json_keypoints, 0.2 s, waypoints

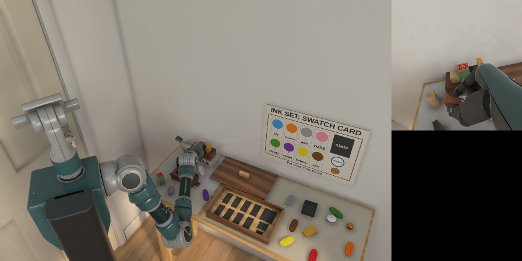R 463 -465 96, 72 24 -65, 32 -95 0, 3, tips 15 32 124, 16 56 125, 6 44 64, -10 41 57, -21 41 52. Base. Camera -741 -184 1177, 76 -21 -61, -31 -95 -6
{"arm": {"points": [376.5, -493.2, 173.8, 459.5, -453.7, 95.8, 466.7, -475.3, 95.9], "thumb": [14.9, 32.3, 123.8], "index": [16.3, 56.0, 125.4], "middle": [6.5, 44.2, 64.0], "ring": [-9.6, 40.8, 57.3], "little": [-21.5, 40.8, 51.8]}, "base": [0.0, 0.0, 0.000]}

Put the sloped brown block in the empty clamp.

{"arm": {"points": [373.4, -504.6, 181.5, 447.8, -453.5, 101.8, 457.5, -471.6, 101.8], "thumb": [16.0, 43.3, 120.6], "index": [18.0, 45.8, 121.7], "middle": [6.5, 44.9, 62.8], "ring": [-10.4, 41.5, 56.7], "little": [-21.1, 40.6, 51.8]}}
